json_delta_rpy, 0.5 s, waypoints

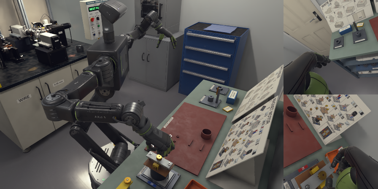R 356 -531 157, -3 2 -100, 100 2 -3, 14, tips 17 27 106, 18 67 108, 6 44 74, -10 40 65, -22 40 58. L 332 302 306, 0 0 -100, -100 0 0, 96, tips 15 12 123, 21 -106 124, 4 -106 125, -13 -107 122, -28 -104 102. Base. Camera 376 -1083 775, -13 84 -53, 99 15 -1

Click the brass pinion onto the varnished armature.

{"right": {"position": {"x": -8.1, "y": 11.7, "z": 20.3}, "rotation": {"roll": 0.0, "pitch": 0.1, "yaw": 0.0}, "grip": 0.43, "thumb": {"thumb_x": -2.0, "thumb_y": -19.2, "thumb_z": 14.0}, "index": {"index_x": -3.2, "index_y": 26.3, "index_z": 17.0}, "middle": {"middle_x": 0.0, "middle_y": -0.3, "middle_z": -0.5}, "ring": {"ring_x": 0.0, "ring_y": 0.0, "ring_z": 1.0}, "little": {"little_x": 0.9, "little_y": -1.0, "little_z": 1.8}}, "left": {"position": {"x": 0.4, "y": -0.4, "z": 0.0}, "thumb": {"thumb_x": 0.0, "thumb_y": -0.1, "thumb_z": 0.0}}, "base": {"forward": 0.1, "left": 0.1, "turn_left": 0.0}}
